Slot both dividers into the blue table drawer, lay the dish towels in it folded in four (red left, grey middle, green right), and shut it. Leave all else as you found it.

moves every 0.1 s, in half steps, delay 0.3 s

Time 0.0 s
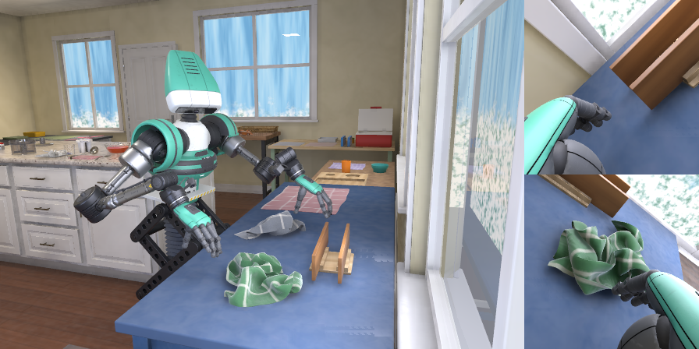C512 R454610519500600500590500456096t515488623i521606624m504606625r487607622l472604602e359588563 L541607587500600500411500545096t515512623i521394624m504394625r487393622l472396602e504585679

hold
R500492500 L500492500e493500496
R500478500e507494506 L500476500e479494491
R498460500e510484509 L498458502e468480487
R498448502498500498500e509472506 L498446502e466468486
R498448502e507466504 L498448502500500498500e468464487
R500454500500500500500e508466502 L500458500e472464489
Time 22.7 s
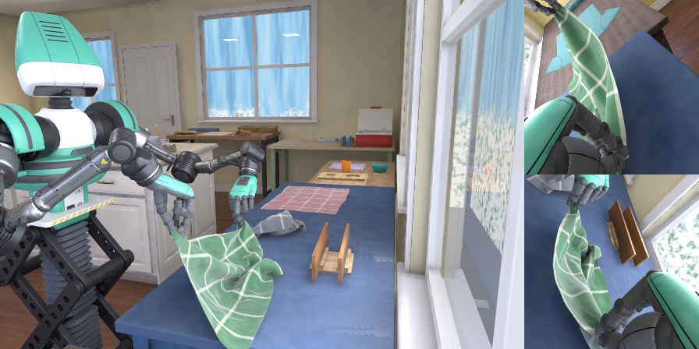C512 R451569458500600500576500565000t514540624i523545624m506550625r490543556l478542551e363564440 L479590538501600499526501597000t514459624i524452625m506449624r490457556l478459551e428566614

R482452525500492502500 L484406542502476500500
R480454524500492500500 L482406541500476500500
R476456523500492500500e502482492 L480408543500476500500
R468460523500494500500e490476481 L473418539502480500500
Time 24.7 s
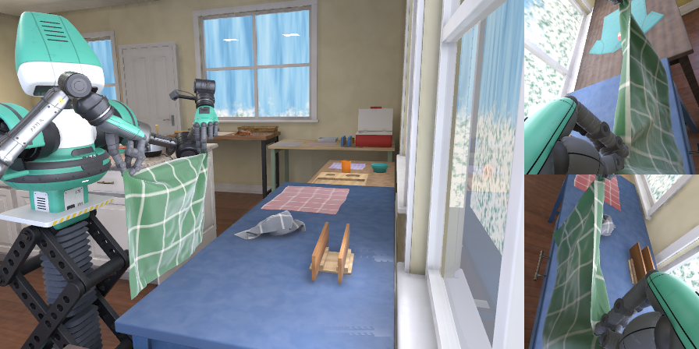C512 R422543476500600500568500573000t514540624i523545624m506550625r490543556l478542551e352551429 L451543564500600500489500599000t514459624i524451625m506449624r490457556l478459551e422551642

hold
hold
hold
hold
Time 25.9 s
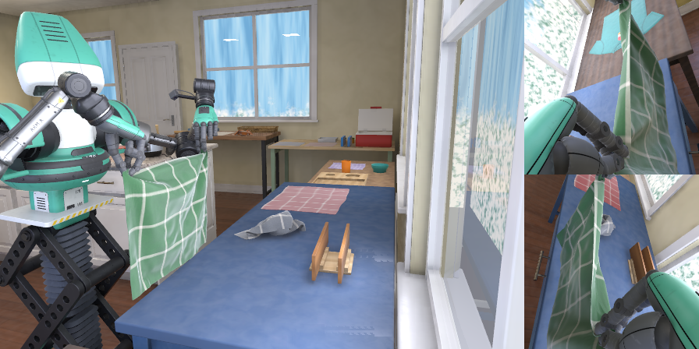C512 R422543476500600500568500573000t514540624i523545624m506550625r490543556l478542551e352551429 L450543564500600500489500599000t514459624i524451625m506449624r490457556l478459551e423551642

hold
hold
hold
hold
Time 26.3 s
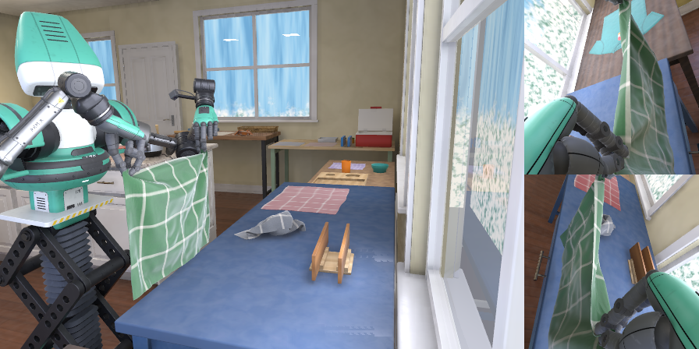C512 R421543476500600500568500573000t514540624i523545624m506550625r490543556l478542551e352551429 L450543564500600500489500599000t514459624i524451625m506449624r490457556l478459551e423551642

hold
hold
R518514494 L517514496
R536532486 L539530490
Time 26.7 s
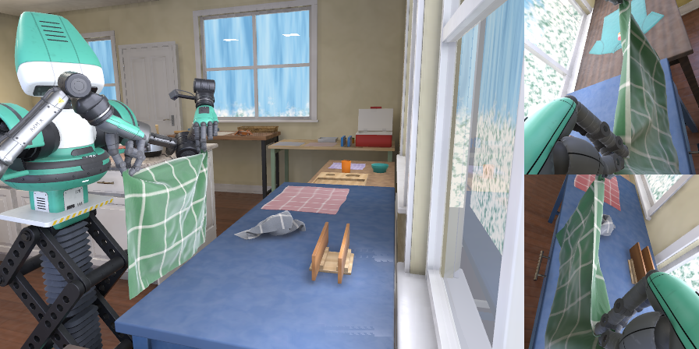C512 R421543476500600500568500573000t514540624i523545624m506550625r490543556l478542551e352551429 L450543564500600500489500599000t514459624i524451625m506449624r490457556l478459551e423551642

R554548477 L559546485
R566556472 L570556481
R572562471 L575562478
R572564473 L573564478500498498500
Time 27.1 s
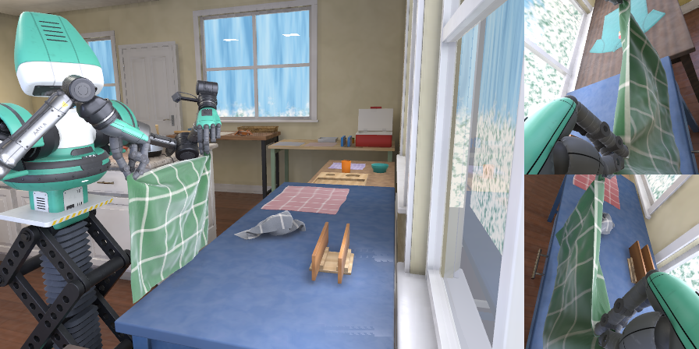C512 R425546474500600500568500573000t514540624i523545624m506550625r490543556l478542551e353552429 L454546563500600500489500599000t514459624i524451625m506449624r490457556l478459551e423552641

R569566477500500498500 L571564477
R569568477 L571566477
R569568477 L571566477
R569566475 L571566477
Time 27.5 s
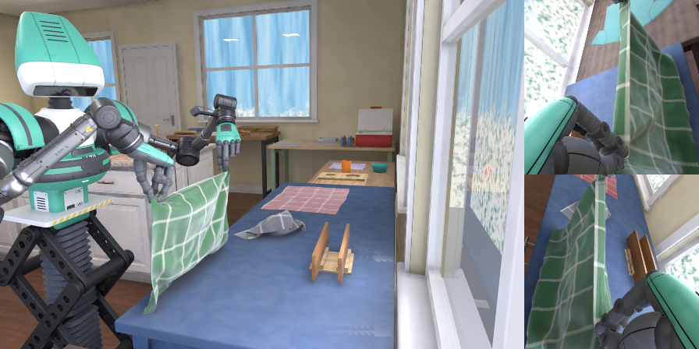C512 R440559469499600500568501573000t514540624i523545624m506550625r490543556l478542551e358556433 L469559559499600500488499599000t514459624i524451625m506449624r490457556l478459551e425556636

R569568475 L571568477
R569568477 L569568477
R566570478 L567568476
R566570478 L565570478
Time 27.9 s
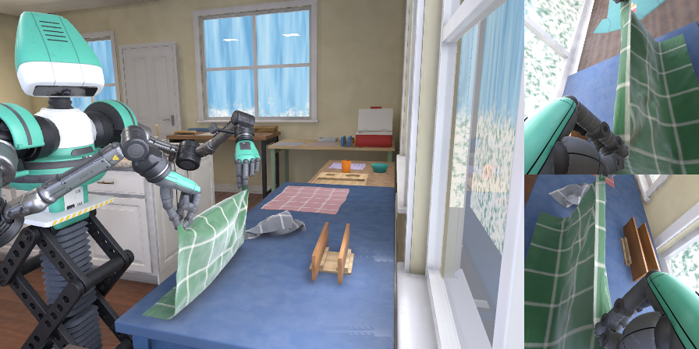C512 R455573464499600500568500573000t514540624i523545624m506550625r490543556l478542551e365559438 L485573554499600501488499599000t514459624i524451625m506449624r490457556l478459551e428559627

R564572480 L564570480498500498500
R560566479 L560566481
R547552484 L549552482
R534536487 L534536487
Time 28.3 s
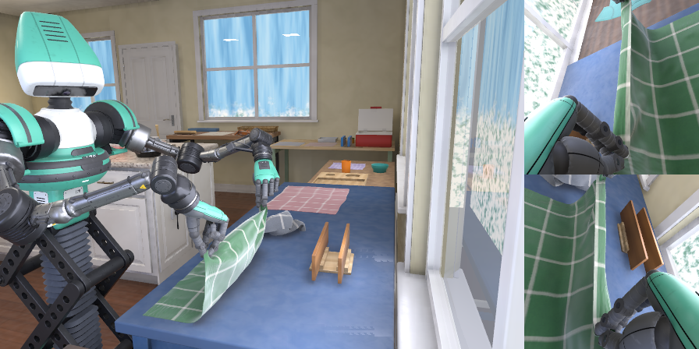C512 R469589459499600501568500573000t514540624i523545624m506550625r490543556l478542551e375560445 L499588549499600501488499599000t514459624i524451625m506449624r490457556l478459551e431559616

R518518494 L518516494
hold
hold
hold
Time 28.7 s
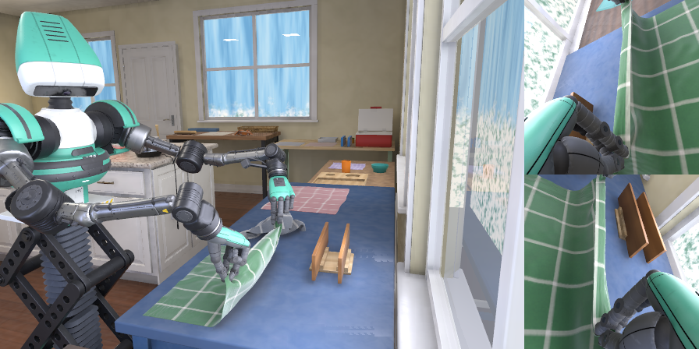C512 R480601456499600500568500573000t514540624i523545624m506550625r490543556l478542551e385557453 L510601545500600500488500599000t514459624i524451625m506449624r490457556l478459551e435555603

hold
R496498499 L496500501
R478498505 L476500507
R455498510 L452500514500498500500
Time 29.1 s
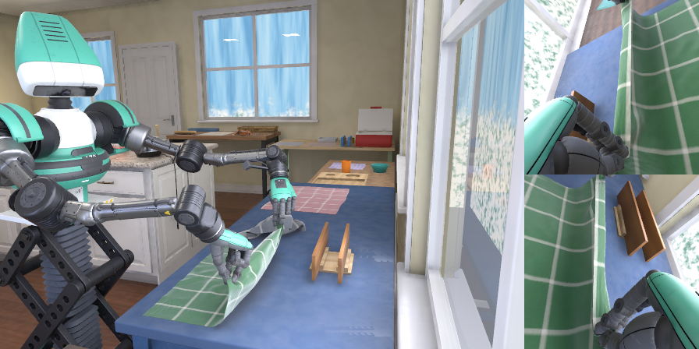C512 R480601456500600500568500573000t514540624i523545624m506550625r490543556l478542551e385557453 L510600545500600500488500599000t514459624i524451625m506449624r490457556l478459551e435555603

R433498516 L430502521
R421500521500498500500 L415502524
R415506524e414530462 L410508527500498502500
R414514526e411524466 L412516527
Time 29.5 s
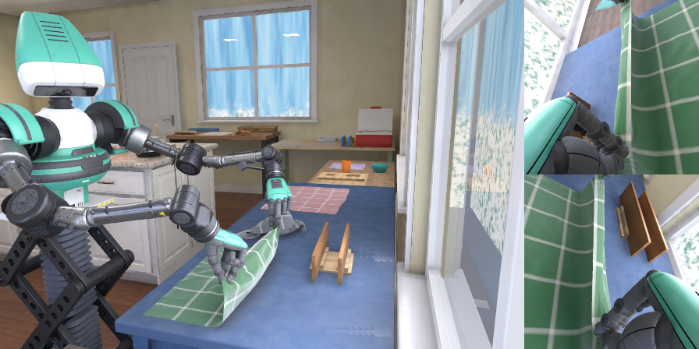C512 R476601457500600500568500573000t514540624i523545624m506550625r490543556l478542551e380561450 L505601547501600500488500599000t514458624i524451625m506449624r490457556l478459551e432560609

R414520528e414520470 L416522528
R416526528e415516477 L416528528e451512571
R420530525 L422532525
R429534523 L429534523
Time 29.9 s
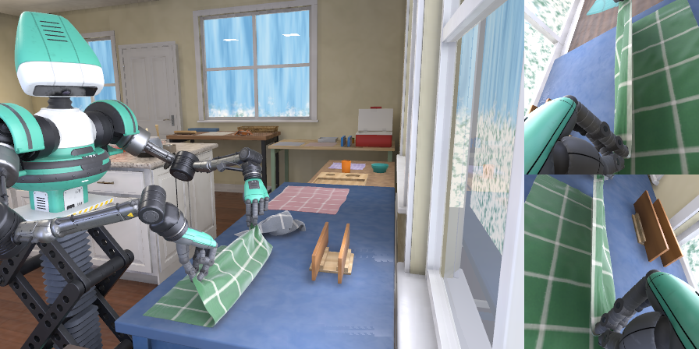C512 R459602461500600499568500574000t514540624i523545624m506550625r490543556l478542551e362568442 L487603552501600500486500599000t514458624i524451625m506449624r490457556l478459551e422569626

R434538522 L435538522
R440540519 L440540521
R456540515 L456540515
R475538509 L475540509
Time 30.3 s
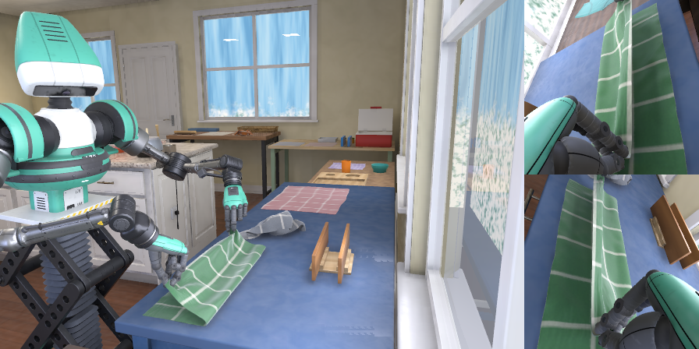C512 R442609467500600500568500573000t514540624i523545624m506550625r490543556l478542551e345570437 L470609557500600500487500599000t514458624i524451625m506449624r490457556l478459551e411571640

R496536501 L496538501
R505534497 L506534499
R507520497 L507518497
hold
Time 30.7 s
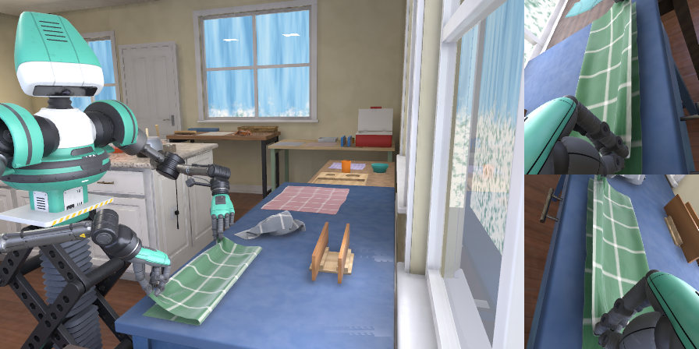C512 R432617470500600500568500573000t514540624i523545624m506550625r490543556l478542551e335570436 L460618560500600500486500599000t514458624i524451625m506449624r490457556l478459551e404572646

hold
hold
R499500496t506539478m498481488 L501500504t506461477
R498500491t504526487i497495497m499491493r500499502l500499501 L504500509t504474487i496509496m499506496r500501502l500501501
